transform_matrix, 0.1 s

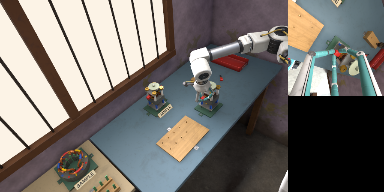R 566 -244 137, 14 -30 -94, 8 -95 31, 14, tips 0 -10 200, 13 9 200, -14 -1 198. Base. Camera 95 497 1004, 59 -43 -68, -69 -71 -15
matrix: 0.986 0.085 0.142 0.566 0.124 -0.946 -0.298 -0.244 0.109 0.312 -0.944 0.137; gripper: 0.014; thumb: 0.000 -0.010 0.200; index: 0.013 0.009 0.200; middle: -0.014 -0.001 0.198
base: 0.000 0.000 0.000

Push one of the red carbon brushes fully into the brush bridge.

matrix: 0.988 0.037 0.147 0.566 0.083 -0.944 -0.319 -0.250 0.127 0.328 -0.936 0.137; gripper: 0.001; thumb: 0.000 -0.011 0.199; index: 0.009 0.002 0.198; middle: -0.010 -0.002 0.197
